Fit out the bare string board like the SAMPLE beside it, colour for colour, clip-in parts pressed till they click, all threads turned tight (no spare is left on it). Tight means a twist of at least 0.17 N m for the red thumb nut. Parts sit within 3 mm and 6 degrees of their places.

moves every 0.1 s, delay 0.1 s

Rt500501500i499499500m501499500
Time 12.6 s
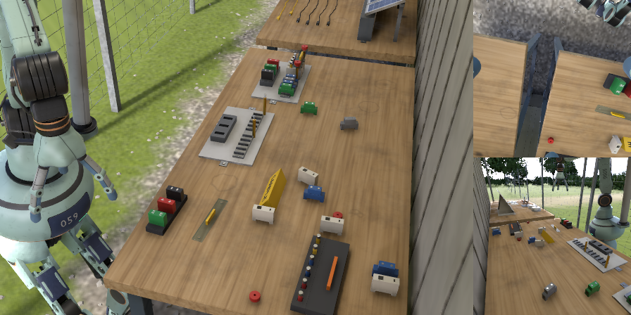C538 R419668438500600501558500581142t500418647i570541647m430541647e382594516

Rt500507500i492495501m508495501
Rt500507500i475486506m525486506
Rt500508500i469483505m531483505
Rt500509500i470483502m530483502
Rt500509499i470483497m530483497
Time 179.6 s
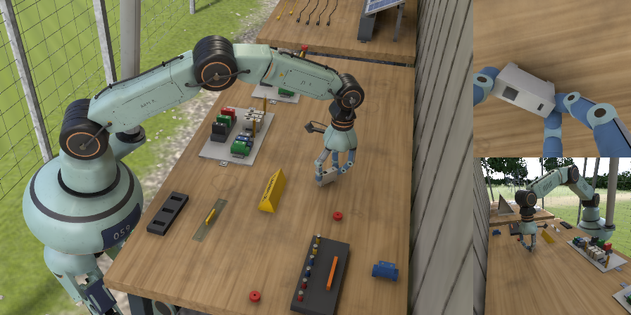C538 R571730532500600500585500552034t500438646i505504647m495504647e488641522

R498491503
R494488509500501500500
R485486522500505500500
R477485536500510500500
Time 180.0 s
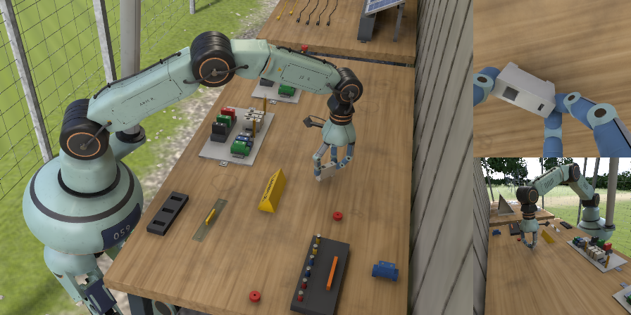C538 R566724539501600500588499548034t500438646i505504647m495504647e485636524

R472486544500513500500
R471486547500515499500
R470486547500518499500
R469486548500520500500
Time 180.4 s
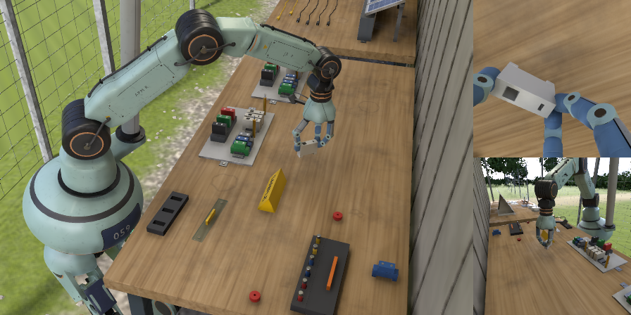C538 R554718560502600499597498525034t500438646i505504647m495504647e477626532

R470487548501520500500
R470486548501520499500
R470486548501520499500
R470486548501519499500
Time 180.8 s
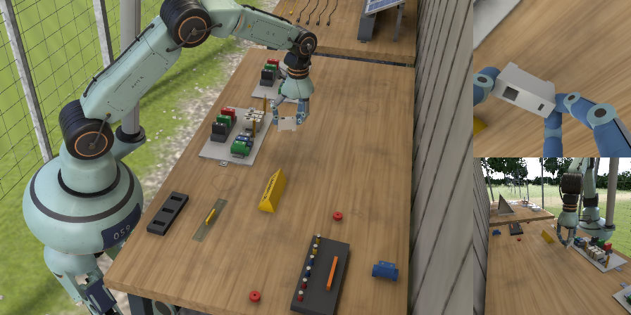C538 R543713578504600499600496498034t500438646i505504647m495504647e469620539

R470486548501517500500
R470488547501515500500
R470494546501513500500
R473503543501509500500
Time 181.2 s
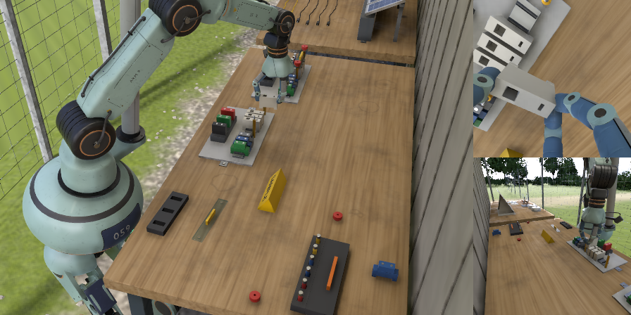C538 R528708602504600498596495474034t500438646i505504647m495504647e463617548

R482520529501505500500
R492533513
R498530503
R500518500
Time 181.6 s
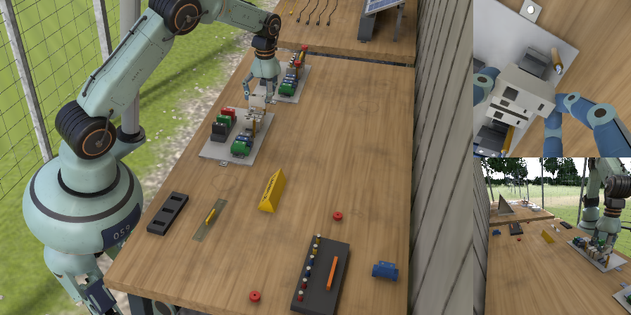C538 R525719608504600498596495471034t500438646i505504647m495504647e464621554

R500508500
R500502500
hold
hold
hold
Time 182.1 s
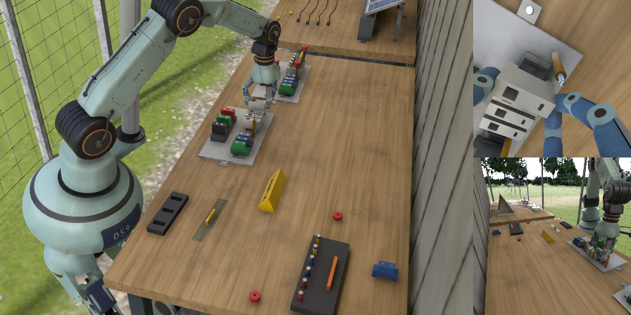C538 R525721608504600499596495471034t500438646i505504647m495504647e465621554

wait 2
R501502500500500501500t500538495i466479466m534479466
R501504500500500502500t500541493i464478462m536478462
R501506500t500542493i464478461m536478461
R500507500
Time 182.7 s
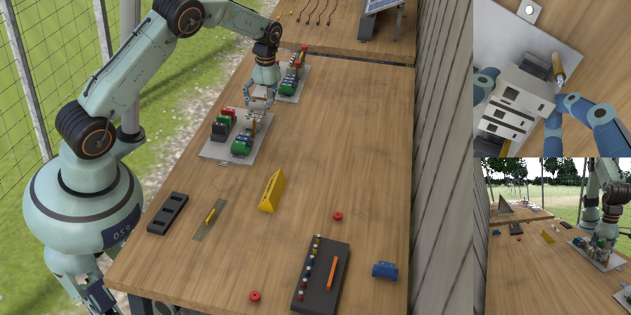C538 R525722608503600499596497471033t500439646i505504647m495504646e466623554

R499507500
R500507500
R500506500
R500505500
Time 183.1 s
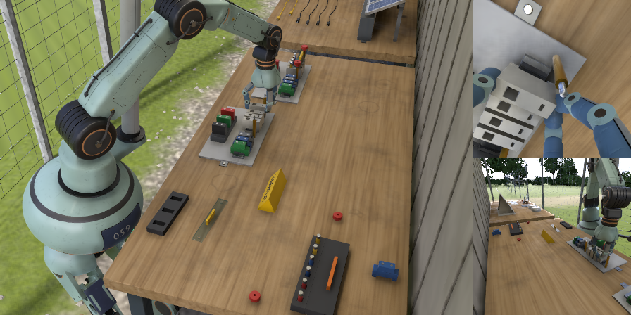C538 R525725608503600499596497471033t500439646i505504647m495504646e466624555

R500505500
R500506500
R501509500
R501511500
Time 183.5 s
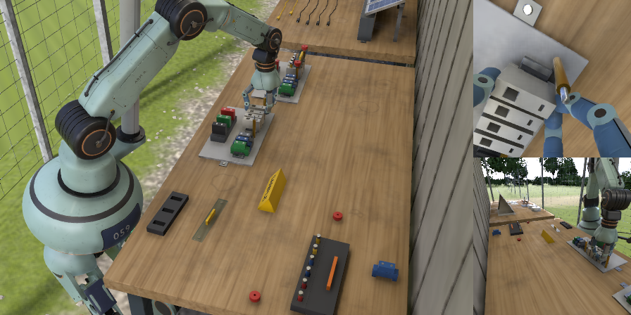C538 R525727608502600499596498471033t500439646i505504646m495504646e467624555

R500514500
R500516500
R500515500
R500517500
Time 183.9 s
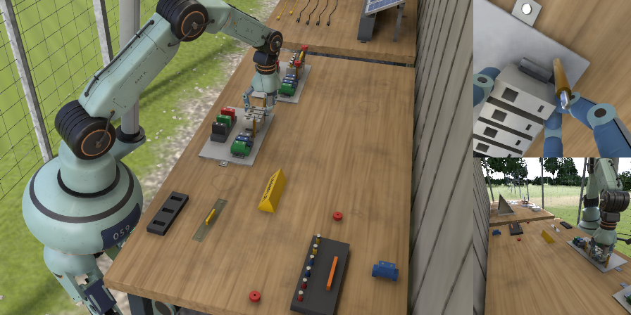C538 R525728607502600500596498471033t500439646i505504646m496504646e468625555

Rm536478462
hold
R500512500
R500507500
R500504500
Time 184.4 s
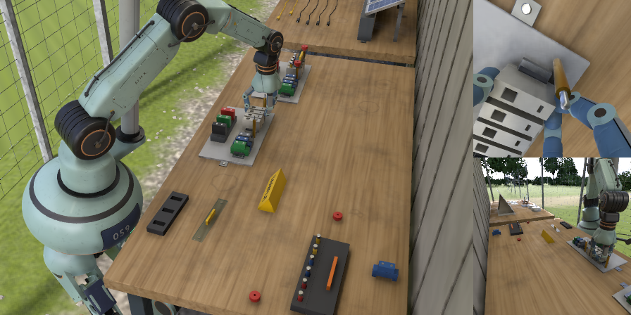C538 R525728607501600500596499471033t500438646i505504646m496504646e468625555

R500502500
R500501500
hold
hold
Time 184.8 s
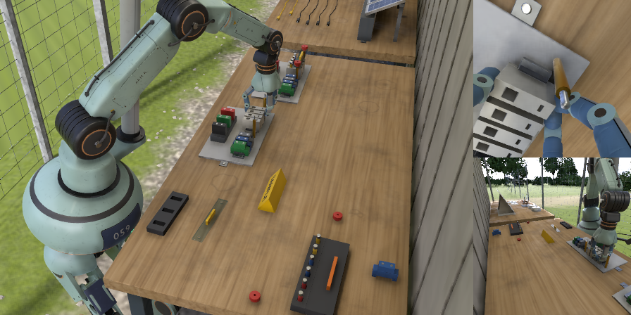C538 R525728607502600499596498471033t500438646i505504646m495504646e467625555

R500502500t500496502i493495493m507495493
Rt500499503i510505501m490505501
Rt500502504
Rt500502503
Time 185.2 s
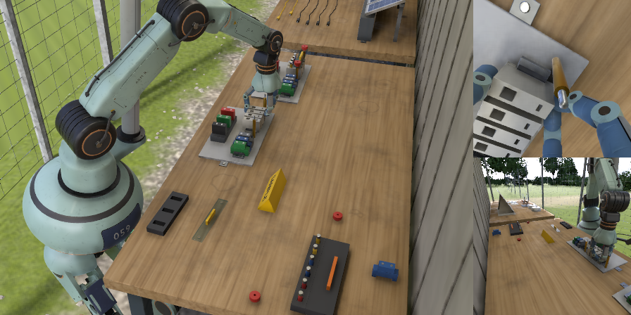C538 R525728607502600499596498471043t500435648i510506646m490506646e467625555

Rt500498502i505503501m494503501
Rt500492500i502501500m498501500
Rt500484497
Rt500479493
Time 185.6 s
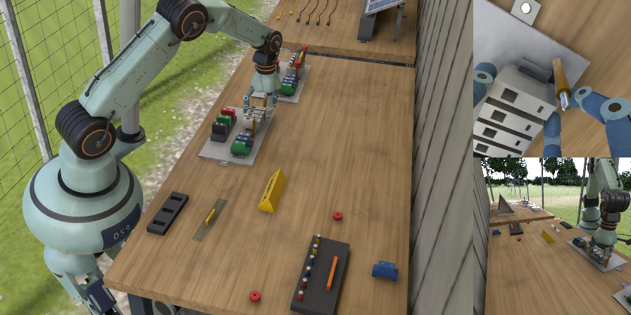C538 R525728607503600499596497471056t500427649i515509647m485509647e467625556

Rt500485495
Rt500492497
Rt500500501
hold
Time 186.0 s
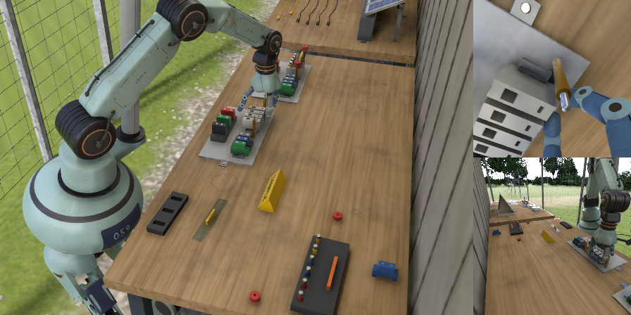C538 R525728607503600499596497471066t500412644i515509647m485509647e467625556

Rt500502502
R501498500t500502501
R501495500
R501488500
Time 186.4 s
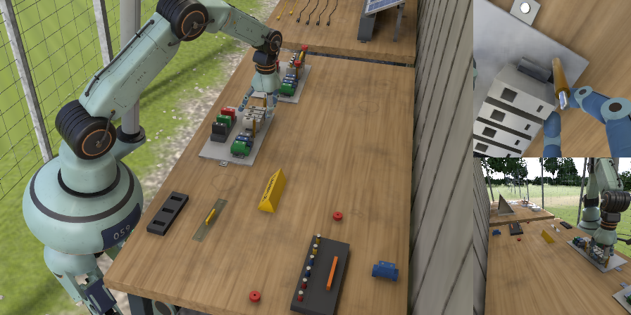C538 R526727607503600499596497471064t500415646i515509647m485509647e467625555

R501481500
R500479500
R500483500
R500490500
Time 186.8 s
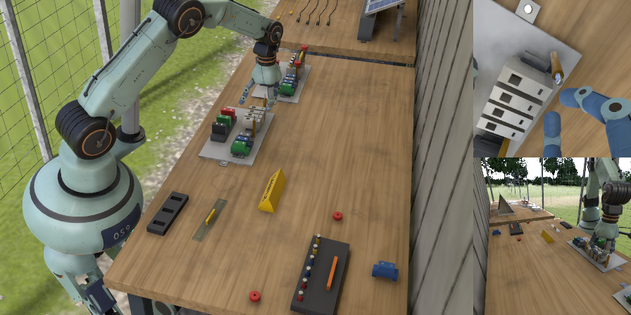C538 R526719607503600499596497471064t500415646i515509647m485509647e465622554

hold
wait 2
Rt500509501
Rt500524506
Rt500525505
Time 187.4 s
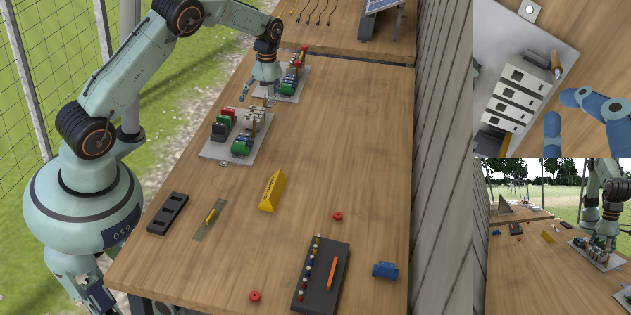C538 R526719607503600499596497471060t500421647i515509647m485509647e465622554

Rt500525502
Rt500518499
Rt500515497
Rt500514496
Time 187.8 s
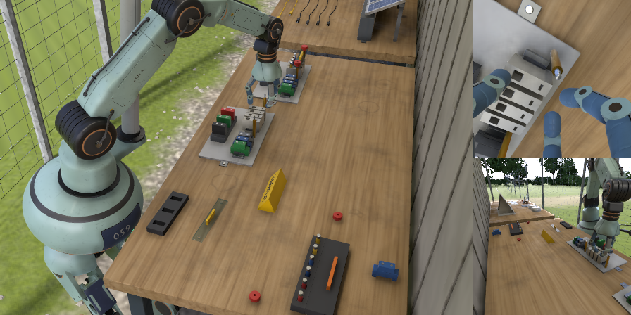C538 R526719607503600499596497471040t500451650i515509647m485509647e465622554

hold
hold
R503500492500501500500
R507500482500503499500
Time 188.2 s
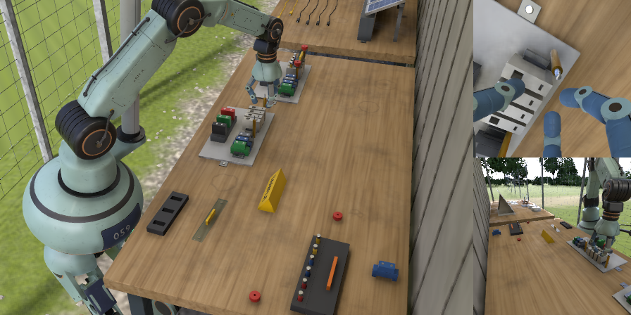C538 R526719606503600499595497470032t500462647i515509647m485509647e465621553

R512500466500506498500
R516500454500508498500
R519500447500511497500
R521501444499513496500
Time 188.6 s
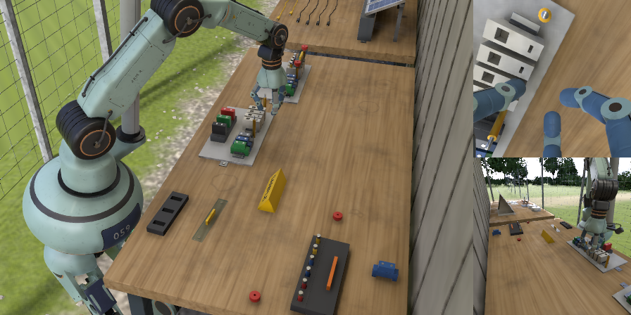C538 R531719591505600499592495461032t500462647i515509647m485509647e465617543

R521500443499515496500
R521500443500516496500
R520500443500517495500
R520500443500518494500
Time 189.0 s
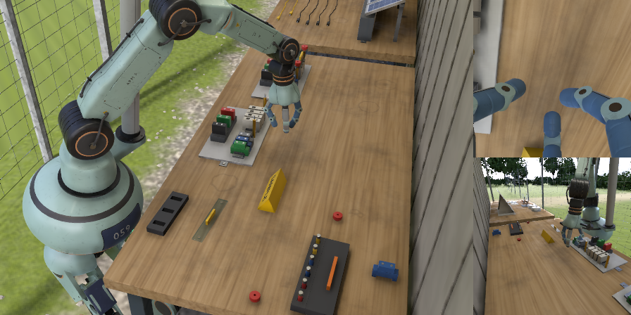C538 R540719566511599497580489441032t500462647i515509647m485509647e465614532

R521500443501519494500
R521500443501519494500
R520500444502519494500
R520500444502519493500
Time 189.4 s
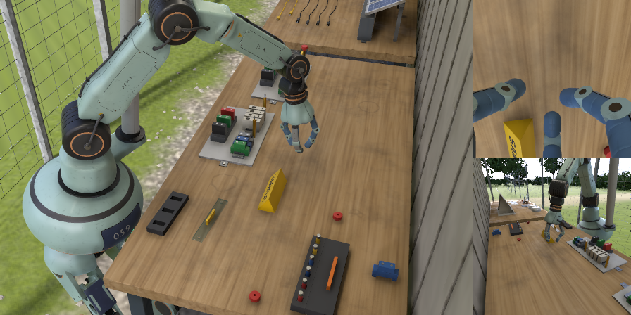C538 R549719541518598494559484421032t500462647i515509647m485509647e465613522

R521500443502520493500
R521500444503519493500
R521501443503519493500
R520501443503519493500
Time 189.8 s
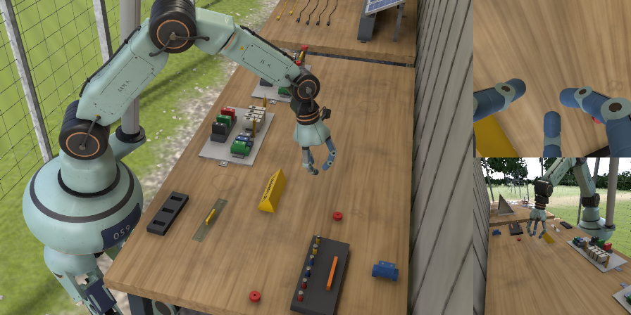C538 R558719516526596492532484407032t500462647i515509647m485509647e467615513

R520500443504519493500
R520500444504518493500
R521500443504517493500
R521500443504515494500
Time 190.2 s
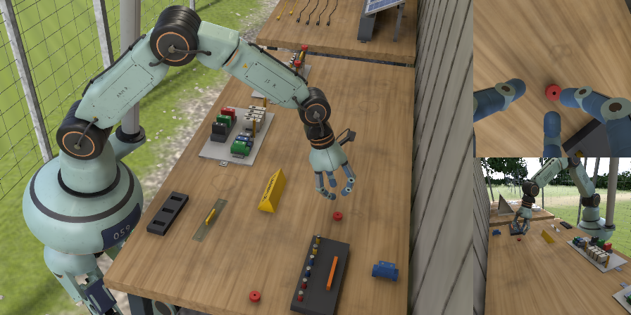C538 R566719491533594490503488401032t500462647i515509647m485509647e470619504

R521500443504514494500
R520501443504514494500
R520501443504512494500
R521500444503511495500
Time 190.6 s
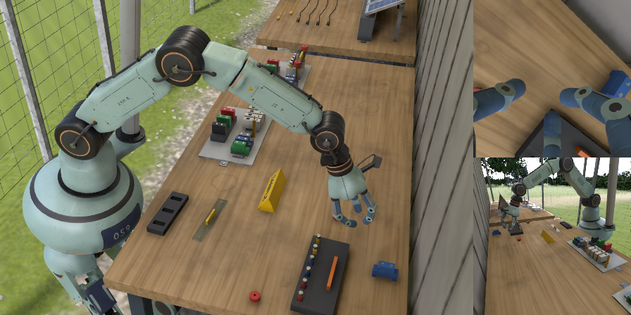C538 R576719462539591489479497402032t500462647i515509647m485509647e475628493

R519500450502508496500
R516500457501505497500
R511500469
R507500481
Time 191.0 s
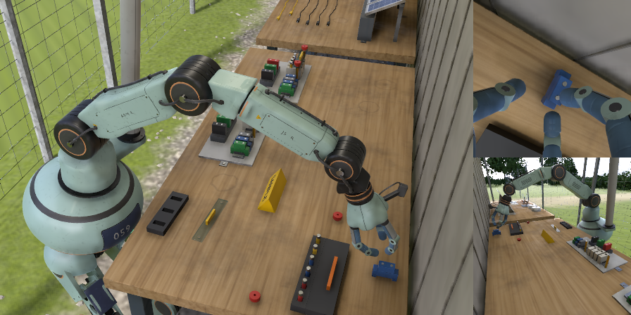C538 R582719444541590487471500404032t500462647i515509647m485509647e480640485

R503500492
hold
hold
hold
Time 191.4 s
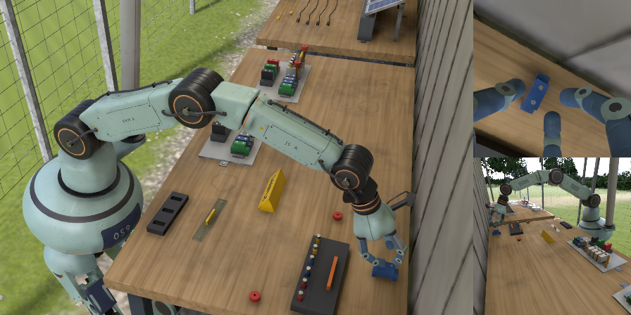C538 R584719441542590487471500404032t500462647i515509647m485509647e480642484

R501507500
R501515500
R500521500
R499524500
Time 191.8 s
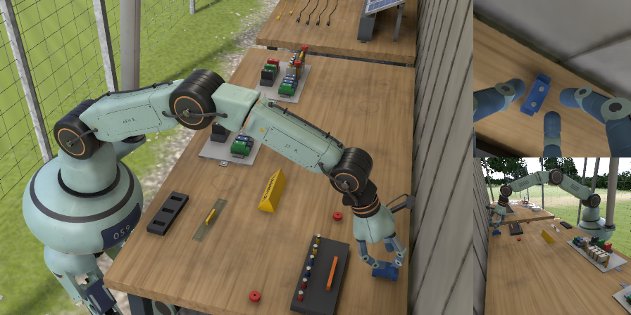C538 R584724441542590487471500404032t500462647i515509647m485509647e481644483

R500521500500499500500
R500516500
R500508500
R500502501
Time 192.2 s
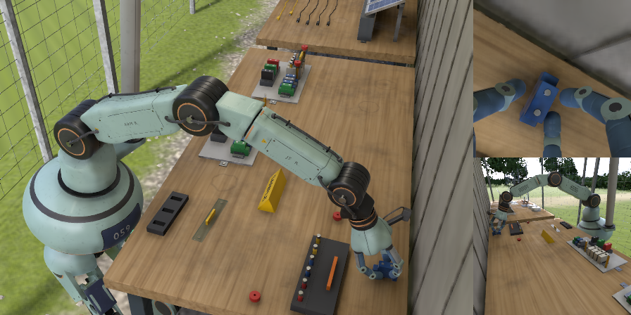C538 R584732441542590487472500404032t500462647i515509647m485509647e482647482

R500500501
R500500500
Rt500508500i496498500m504498500
Rt500506501
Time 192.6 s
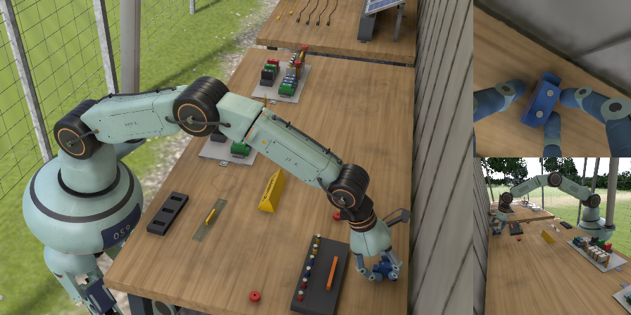C538 R584732441542590487472500404032t500463647i515509647m485509647e482647482

Rt500506501i496498500m504498500
Rt500507501i496497500m504497500
Rt500508500i495497499m505497499
Rt500509499i495497498m505497498
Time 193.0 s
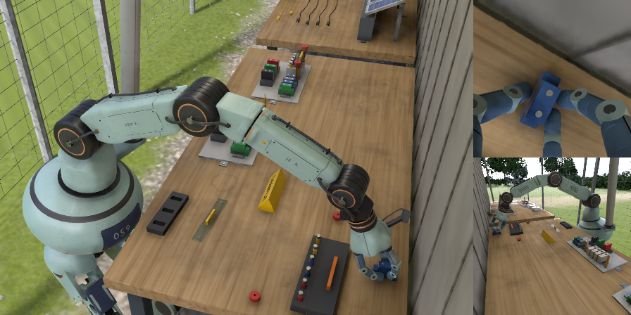C538 R584732441542590487472500404018t500472648i510506647m490506647e482647482

Rt500510498i495497498m504497498
Rt500511498i495495498m506496498
Rt500512496m505495498
Rt500514495i496493498m504494498
